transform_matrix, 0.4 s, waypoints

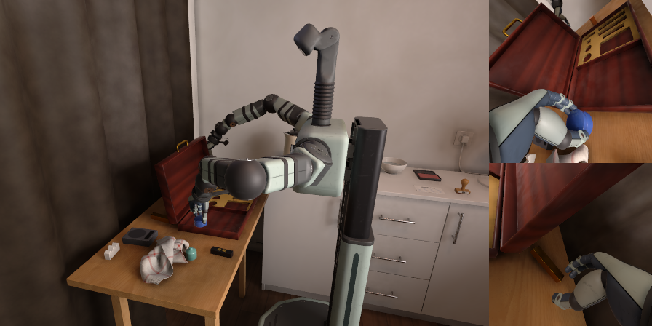R 619 -328 87, 0 0 -100, 80 60 0, 39, tips 13 14 105, 20 66 105, 5 65 105, -8 34 55. L 426 200 95, -1 0 -100, -71 70 1, 37, tips 13 -14 104, 20 -62 105, 5 -64 105, -8 -35 47. Base. Camera 52 1067 637, 23 -91 -34, -97 -25 1
right matrix: -0.598 0.801 -0.001 0.619 0.801 0.598 0.001 -0.328 0.001 -0.001 -1.000 0.087; gripper: 0.039; thumb: 0.013 0.014 0.105; index: 0.020 0.066 0.105; middle: 0.005 0.065 0.105; ring: -0.008 0.034 0.055
left matrix: -0.704 -0.710 -0.011 0.426 -0.710 0.704 -0.003 0.200 0.010 0.006 -1.000 0.095; gripper: 0.037; thumb: 0.013 -0.014 0.104; index: 0.020 -0.062 0.105; middle: 0.005 -0.064 0.105; ring: -0.008 -0.035 0.047
base: 0.000 0.000 0.000

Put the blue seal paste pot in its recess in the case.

right matrix: -0.591 0.807 0.008 0.640 0.807 0.591 0.001 -0.274 -0.004 0.006 -1.000 0.078; gripper: 0.040; thumb: 0.013 0.013 0.105; middle: 0.005 0.066 0.105; ring: -0.008 0.034 0.056
left matrix: -0.704 -0.710 -0.009 0.446 -0.710 0.704 -0.007 0.103 0.011 0.001 -1.000 0.096; gripper: 0.022; thumb: 0.013 -0.025 0.102; index: 0.019 -0.055 0.104; middle: 0.005 -0.059 0.104
